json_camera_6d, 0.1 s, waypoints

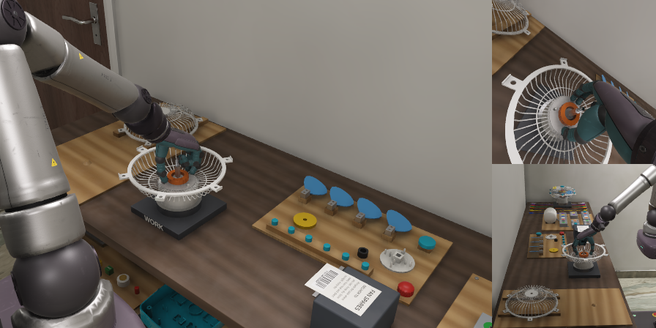R -155 20 1199, -4 86 51, 74 -32 59, 56, tips 15 11 124, 24 82 125, 7 82 126, -10 40 66, -21 39 60. Base. Camera 751, 3 -86 -52
{"arm": {"position": [-0.155, 0.020, 1.199], "rotation": [-0.668, -0.398, 0.629, 0.744, -0.316, 0.589], "gripper": 0.056, "thumb": [0.015, 0.011, 0.124], "index": [0.024, 0.082, 0.125], "middle": [0.007, 0.082, 0.126], "ring": [-0.010, 0.040, 0.066], "little": [-0.021, 0.039, 0.060]}, "base": [0.000, 0.000, 0.000]}

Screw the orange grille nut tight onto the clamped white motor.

{"arm": {"position": [-0.155, 0.018, 1.199], "rotation": [-0.897, -0.248, 0.365, 0.440, -0.451, 0.776], "gripper": 0.057, "thumb": [0.015, 0.011, 0.124], "index": [0.024, 0.082, 0.125], "middle": [0.007, 0.083, 0.126], "ring": [-0.010, 0.040, 0.066], "little": [-0.021, 0.039, 0.060]}, "base": [0.000, 0.000, 0.000]}
